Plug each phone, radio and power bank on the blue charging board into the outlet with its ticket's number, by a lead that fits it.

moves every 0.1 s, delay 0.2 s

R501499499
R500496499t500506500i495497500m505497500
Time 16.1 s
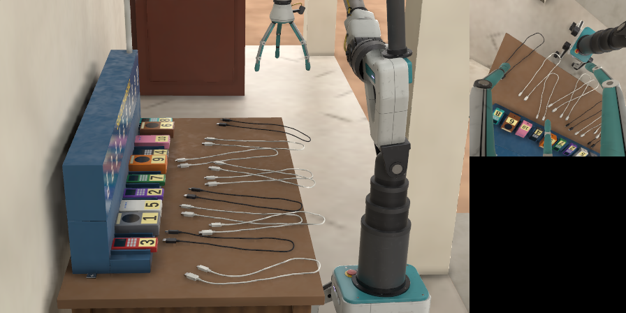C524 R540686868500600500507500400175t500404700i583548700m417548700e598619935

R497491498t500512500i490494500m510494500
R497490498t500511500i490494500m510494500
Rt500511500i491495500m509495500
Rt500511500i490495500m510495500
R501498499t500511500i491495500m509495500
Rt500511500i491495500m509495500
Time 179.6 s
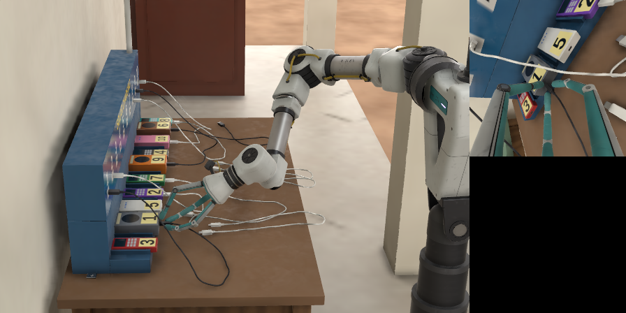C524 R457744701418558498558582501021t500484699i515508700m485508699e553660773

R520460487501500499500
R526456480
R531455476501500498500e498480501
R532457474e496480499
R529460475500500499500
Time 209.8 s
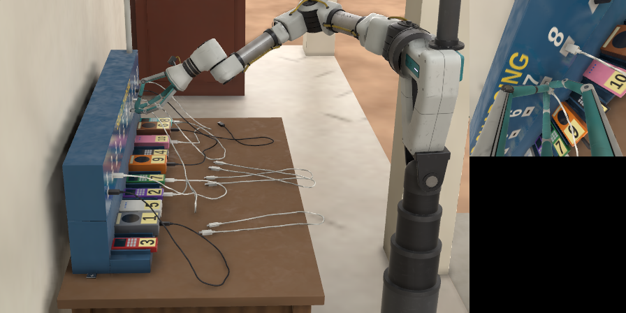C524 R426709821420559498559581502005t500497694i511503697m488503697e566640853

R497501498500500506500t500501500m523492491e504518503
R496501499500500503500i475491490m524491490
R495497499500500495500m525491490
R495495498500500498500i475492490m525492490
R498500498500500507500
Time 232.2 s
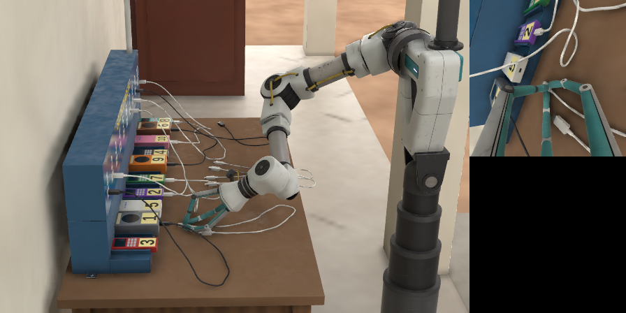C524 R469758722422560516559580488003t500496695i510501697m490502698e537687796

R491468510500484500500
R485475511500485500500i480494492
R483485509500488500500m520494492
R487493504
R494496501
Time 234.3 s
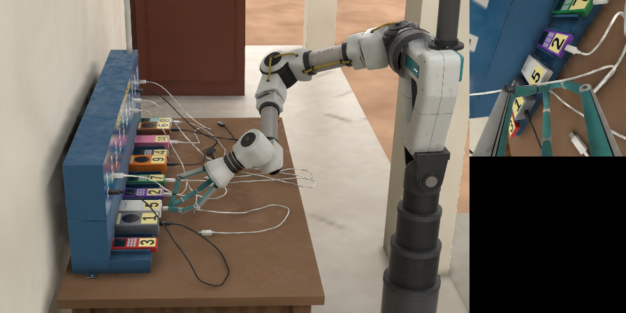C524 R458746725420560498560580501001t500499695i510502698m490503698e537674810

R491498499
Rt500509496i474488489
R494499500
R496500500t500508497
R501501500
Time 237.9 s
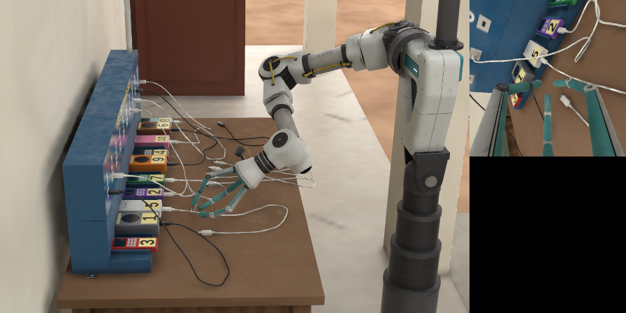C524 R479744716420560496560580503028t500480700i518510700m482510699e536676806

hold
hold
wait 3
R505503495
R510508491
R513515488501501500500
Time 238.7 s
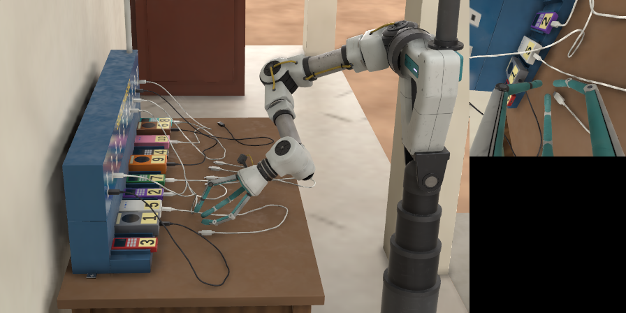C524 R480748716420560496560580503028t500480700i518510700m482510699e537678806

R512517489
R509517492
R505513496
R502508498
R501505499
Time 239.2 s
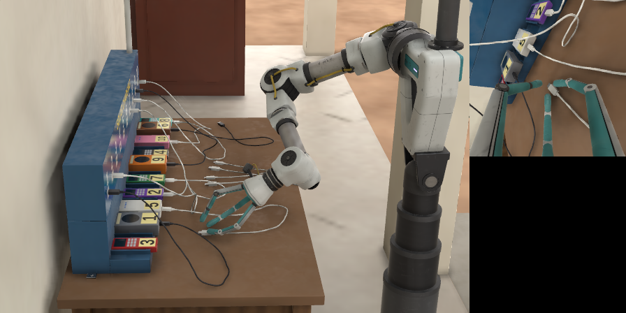C524 R484754713420560497560580503028t500480700i518510700m482510699e537683801

hold
hold
hold
Rt500501500i499500500
Rt500506498i494497498m506498498
Rt500510497i488494496m512494496
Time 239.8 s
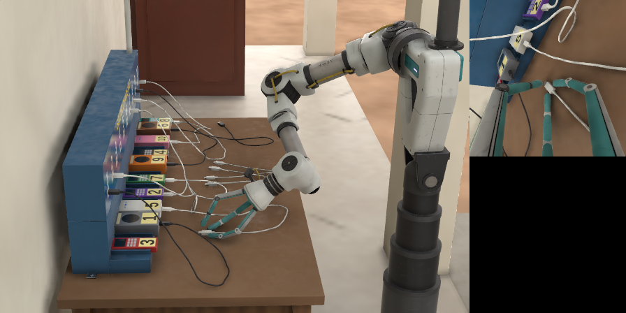C524 R485756712420560497560580503027t500480700i518509699m482509699e538685800

Rt500514496i483491494m517491494
hold
Rt500493503i502505502m498504502
R501499499t500495504m497506502
R501501499t500499501i495501500m504501500
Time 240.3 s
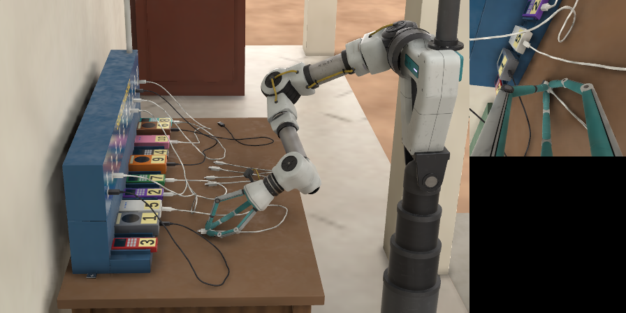C524 R485757712420560497560580503007t500495696i512502697m488503697e538685800

R501502499t500508497i488493496m512494496
Rt500511495i483490493m517491493
Rt500508497m516493494
Rt500503499
Ri484496494
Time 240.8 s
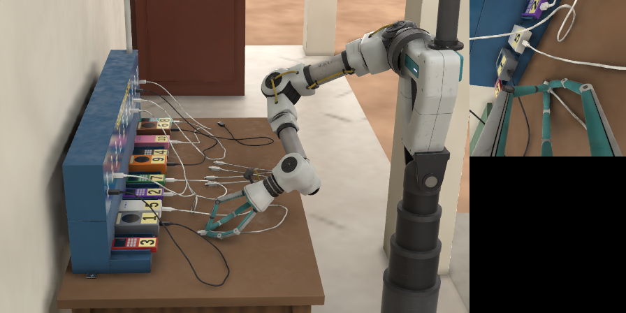C524 R485757712420560497560580503006t500497696i512502698m488504698e538685800

hold
hold
R501489500t500505498i482495493m518494493
R502478501i481495493m519494493
R502463504
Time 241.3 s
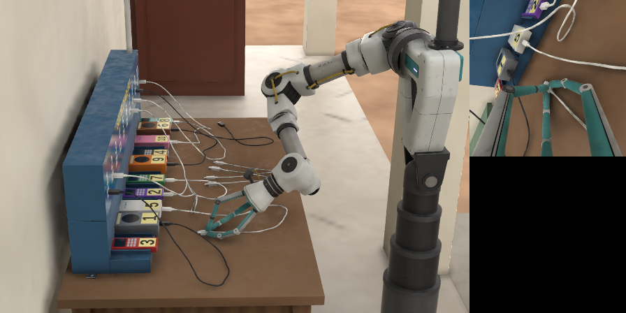C524 R485757712420560497560580503006t500497696i511502698m488503698e538685800

R504454508e495477516
R503445513e495470521
R501442520500501500500e497467527
R493445529
R484453538m520494493
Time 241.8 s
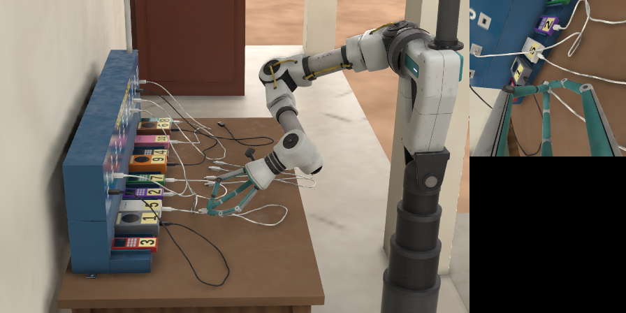C524 R485739716420560496560580503005t500497695i511502698m488503698e536678805

R475462545i480495493
R470470548
R467474550
R466476550i480495492
R466476550e526474540
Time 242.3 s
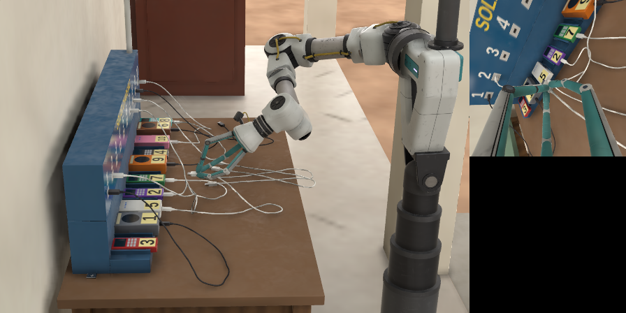C524 R476721734420560497560580502005t500497695i511502698m488503698e541664823

R465476550500501501500
R464476550m520495492
R462478548
R456482542i480496492
R451488535
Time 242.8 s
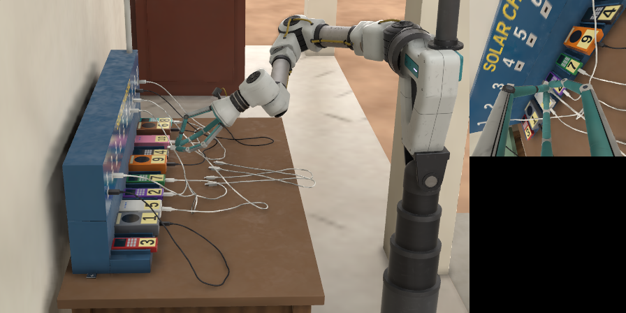C524 R460711758420560498560580502005t500497695i511502698m488503698e552653840

R448494525
R451498517
R460500510
R470500506t500504499
R483499502
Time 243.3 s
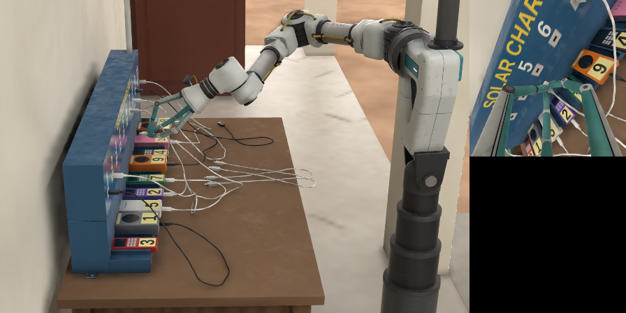C524 R438708771420560498560580502005t500497695i511502698m488504698e554650843

Ri479496492m521495492
hold
hold
Ri479497492
R500499499
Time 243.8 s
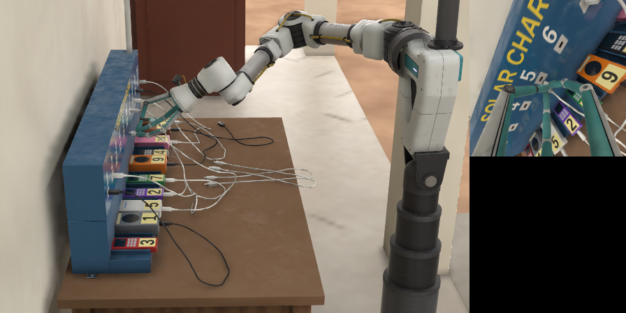C524 R432709773420560498560580502005t500497696i511502698m488504698e551650840

R497499499500500499500
R493499499500500498500
R492499499
R492499499e495496495
R494498499
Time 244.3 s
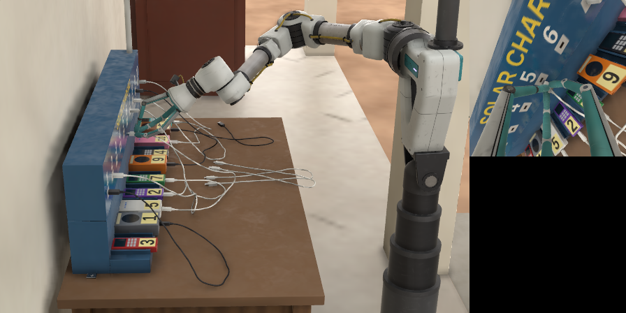C524 R430709773421561498561579502005t500498696i511503698m488504698e550649839

R495497499m521495492
R495498499t500502499
R494499499
hold
hold
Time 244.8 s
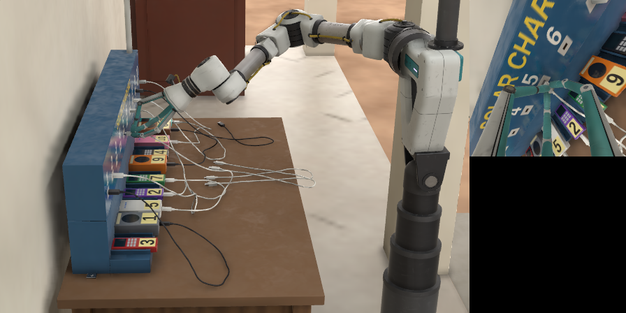C524 R428709773421562498562579502004t500499695i511504698m488505698e549648838

Rm520493492
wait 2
Rm521493492
Rt500502499i475492490m524491490
R497498499t500503499i473491489m526490489
R497498499500501500500m527490489
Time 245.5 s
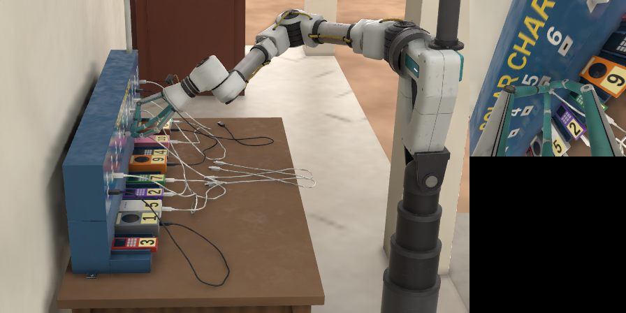C524 R428709773421562498562579502004t500499695i511505698m488506698e548648837

R496496499500501497500t500503499
R494495499500500495500m526490489
R495498499500500501500m526491489
R497502499500500509500
R497502500500500505500i474492489
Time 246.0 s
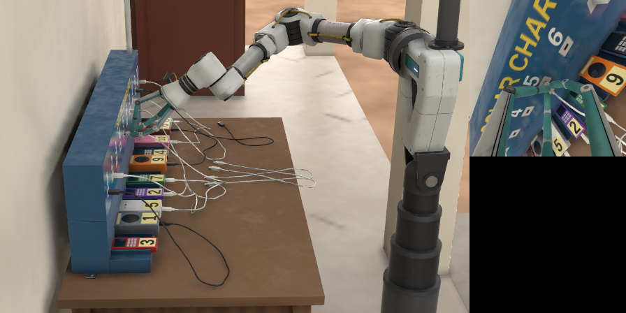C524 R427708773424565498565576501004t500500694i511505698m488506697e548647836

R494498499500500495500
R494497499500500497500t500502500i473491489
R496500498500500506500t500501500i473492489
R496502500500500504500
R495497500500500495500e494489494
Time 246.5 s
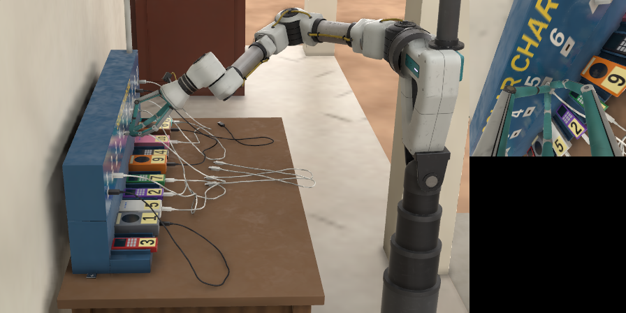C524 R426708772422563498563578501004t500500695i511505698m489506697e547647836

R496496499500500498500i472491488e497491497
R497501499500500507500
R498503500500500507500i474491489
R496500500500500501500
R497498499500500497500i473492489m527492490
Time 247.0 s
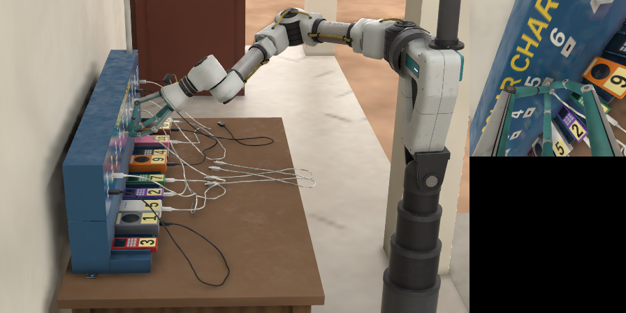C524 R426708772420560498560580501004t500500695i511505698m488506697e548647836

R500500499i474492489m527492489
hold
hold
Ri473492489
Rm528492489
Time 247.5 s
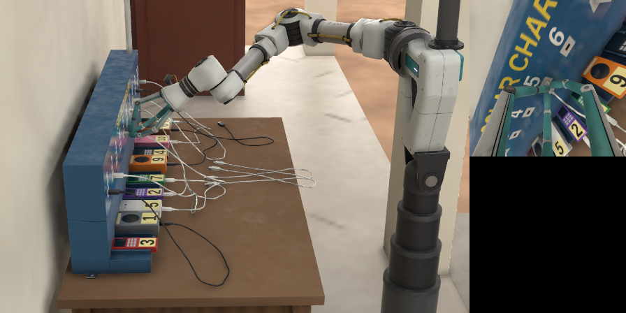C524 R426708772421561497561579501004t500500695i511505698m488506697e548647837

hold
R501499499m527492489
hold
Ri472492488m528492488
hold
R501498499
Rm528493489
hold
R501499499
hold
R501498499t500502500
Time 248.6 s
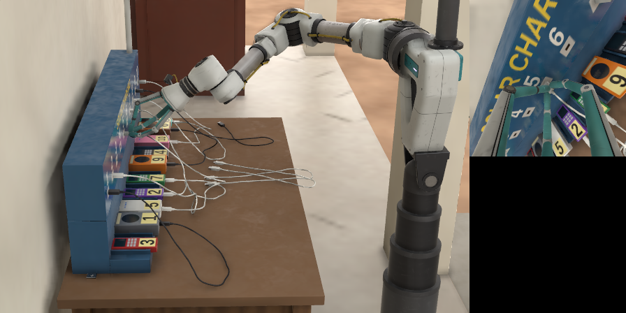C524 R426708772421561497561579501004t500499695i511504698m488506698e548647837

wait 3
Rt500501500i483495494m518495494
Rt500501500i497499499m503499499
R501499499t500499500i501500500m499500500
Rt500498500i501501500m499501500
Rt500497500i501501500m499501500
Rt500497500i501501500m499501500
Rt500489501i505504500m495504500
Rt500487503i505504501m495504501
Rt500489503i503503501
Rt500494502i500501501m500501501
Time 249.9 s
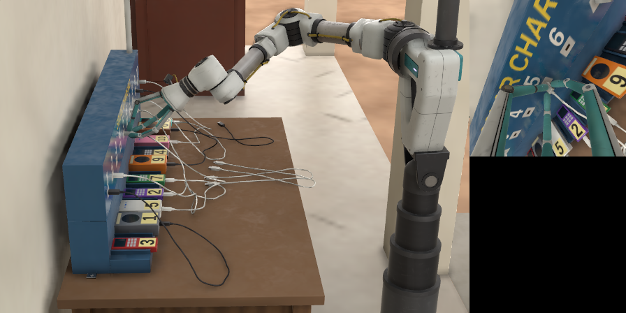C524 R426708772421561497561579501015t500493696i515507698m484508698e548647837

R504497499t500497501m502500500
R512492500
R522488500t500499500m501499500
R535484501
R545486502
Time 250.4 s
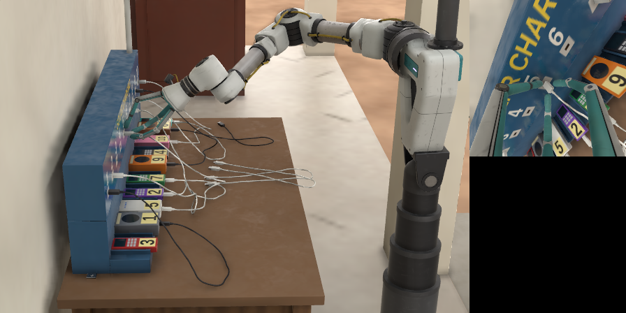C524 R427708772421561497561579501027t500481699i518510699m482511699e549647838

R554491506501501500500
R556499512501503500500
R554509522500504500500
R548516530500505500500
R543522537500505500500
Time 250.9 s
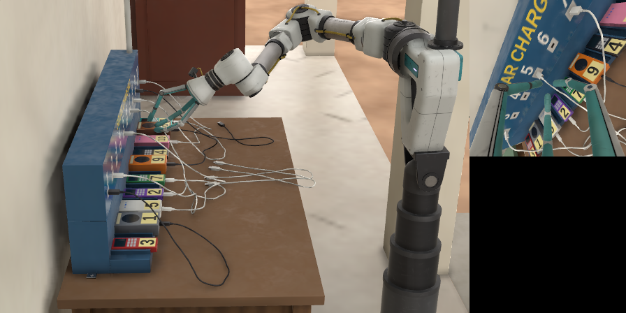C524 R447704775421561499561579501027t500480699i518510699m483510699e559646847

R539523540500505500500
R537524541500505500500
R537524541501505500500
R538525541501506500500
R537526542500506500500
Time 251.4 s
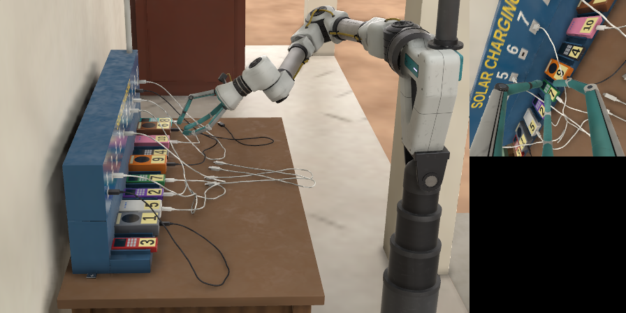C524 R466713791421561505561579496027t500480699i518510699m483510699e576650859

R536527541500506500500
R532531540500505500500
R525538536500505500500
R516543531500505501500
R506545522501505501500
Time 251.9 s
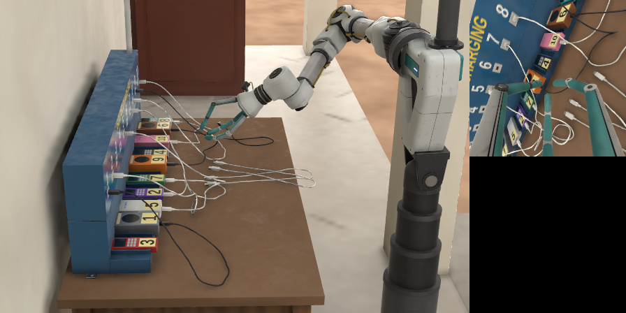C524 R482725810421561512560580491027t500480699i518510699m483510699e595651866

R500541515e488507496
R498533510500502500500
R498522507
R500512503
hold
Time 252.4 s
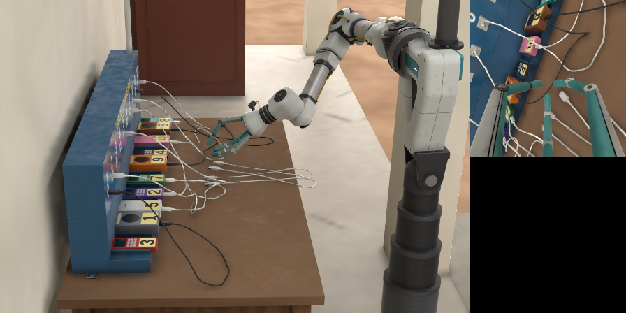C524 R485744821422560517559580488027t500480699i518510699m483510699e594654866

hold
hold
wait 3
R500497499
hold
hold
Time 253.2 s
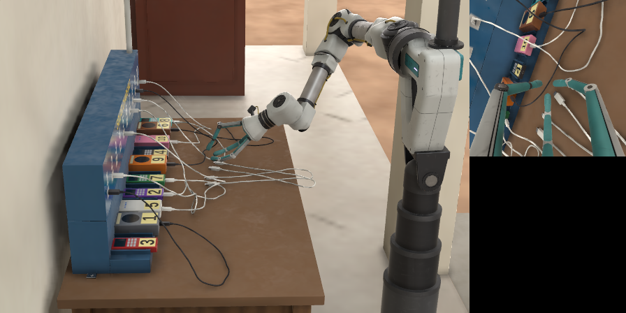C524 R485748822422560517559580487027t500480699i518510699m483510699e593655865

hold
R505503493501502500500
R508508488501504500500
R510515484500505500500
R508518485500505500500
R506517490
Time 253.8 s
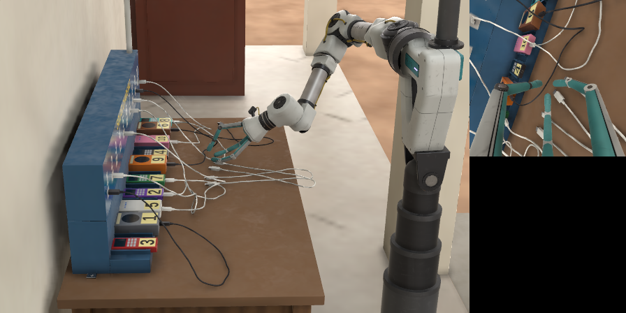C524 R486749821422560519559580486027t500480699i518510699m483510699e591656865

R503513495
R501508498
R501504499
R501502499
hold
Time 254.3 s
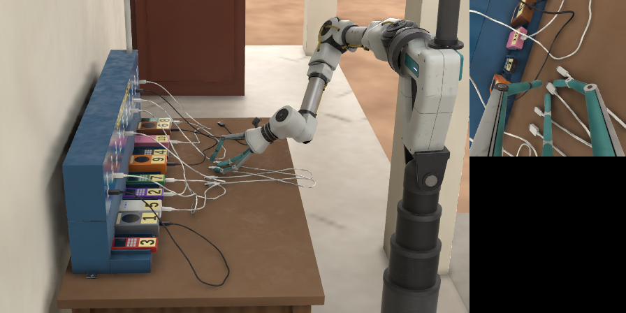C524 R488756817423560522558580484027t500480699i518510699m483510699e586660862

Ri500501500
Rt500502500i497500500m502500500
Ri497499499m503499499
Rt500506498i491496497m508496497
Rt500511496i486492495m514492495
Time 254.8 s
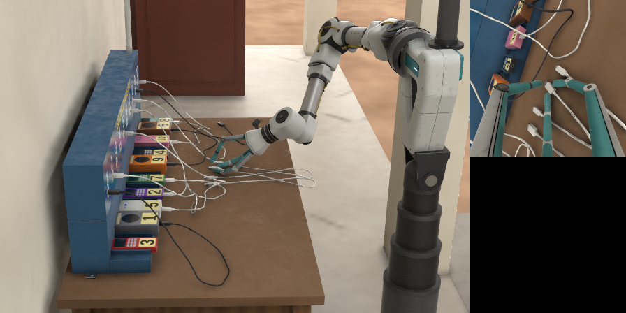C524 R488756817423560522558580484024t500481699i516509699m484509699e585661862

Rt500512496i485492495m515492495
Ri486494495
Rt500499501i491499498m509499498
R501500499t500499500i488498496m512498496
R501501499t500501500i486497496m514497496
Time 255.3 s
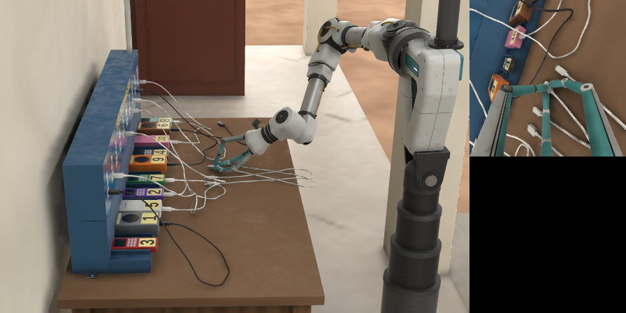C524 R488757817423560522558580484007t500495695i512502697m488502697e585661862

R501501499i486497495
R501500499
hold
hold
R509493497t500501499i485496494m515496494
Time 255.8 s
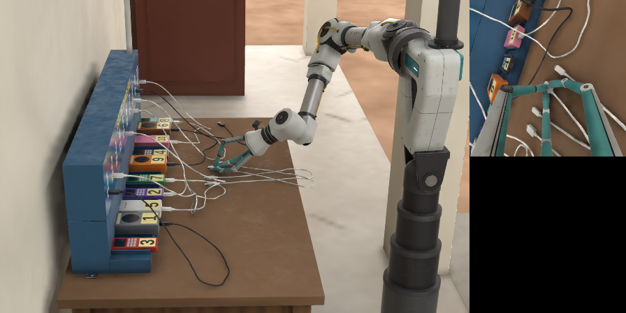C524 R488757817423560522558580484007t500495695i512502697m488502697e585661861

R517486495t500502499i484495494m516495494
R523474493i483495494m517495494
R524462492t500502499i483496494m517496494
R521451488500499500500
R516444483500497500500
R509445472500495500500
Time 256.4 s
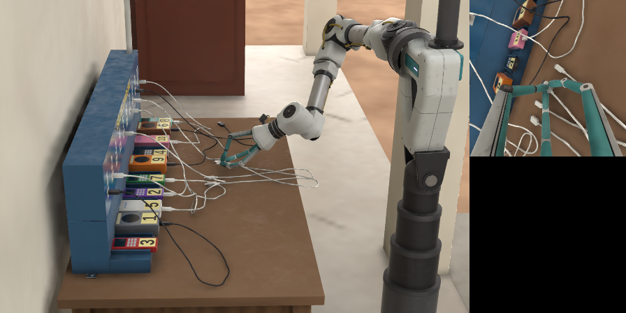C524 R494750815423560522558580484006t500495695i512501697m488501697e590658864

R502451462500495501500
R490462453500495501500m517497494e474499492
R480471448500495500500i483497494
R472478445501495500500
R469481445501495500500
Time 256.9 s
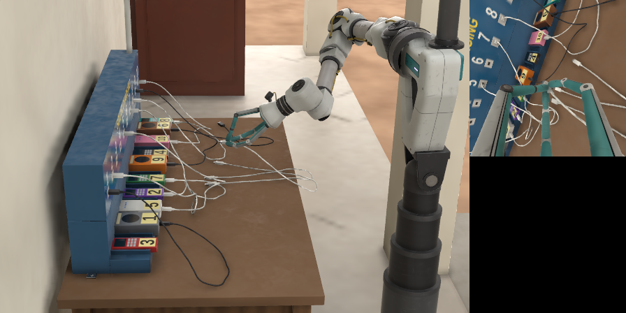C524 R497728802422560517559580487006t500495694i512501697m488501697e592654865

R469483446500495500500
R468482446500495500500
R468483446500495500500e453497467
R468482445500495500500
R468483446500495500500
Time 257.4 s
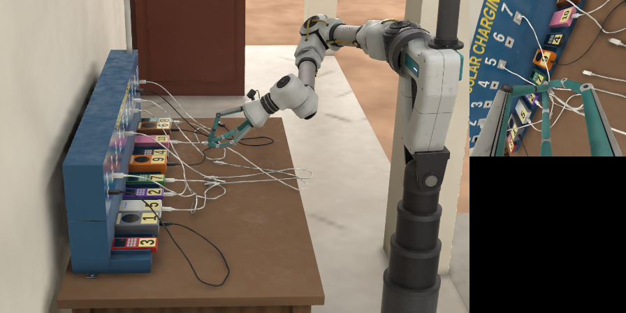C524 R483720778421560511560580492006t500495694i512501697m488501697e568657853

R469482446500495501500
R469482446500495501500i482497494
R468483446500495500500
R466484447500495500500e470490462
R464485449499495500500
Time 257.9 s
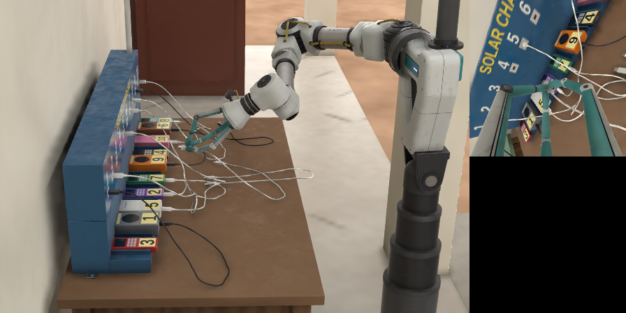C524 R468713754420560505560580497006t500495694i512501697m488501697e548655836

R459488454500495501500
R454492459500495501500t500501500
R452497468
R455500475499498500500
R463501483
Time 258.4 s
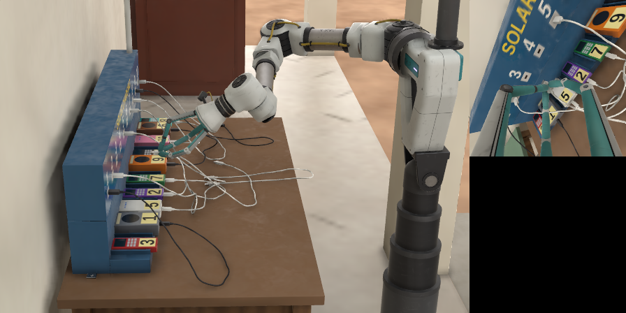C524 R450708732420560500560580501006t500495694i512501697m488501697e535651818

R473501488
R484500493
hold
hold
R502499500m517498494
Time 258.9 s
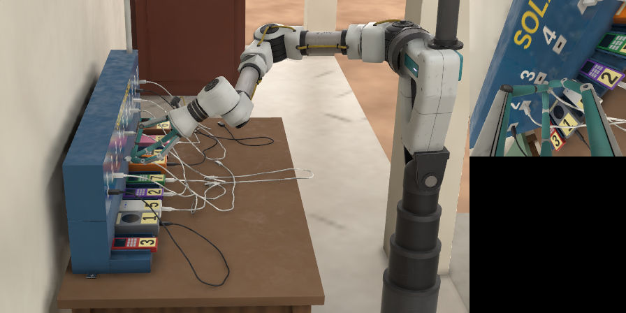C524 R434708725420560498560580502006t500495695i512501697m488501697e531652807

hold
hold
Rm517497494
Ri482498494
R502500499
